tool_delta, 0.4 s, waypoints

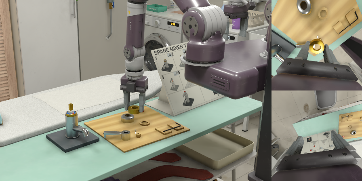R 394 402 1692, 0 100 0, -81 0 -58, 94. L -5 639 1511, 0 100 1, 95 0 -32, 48. Base. Camera 1621, 0 35 94, 100 0 0

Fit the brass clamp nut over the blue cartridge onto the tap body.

R500500500500500500500 L461422445500498450490 B500500500
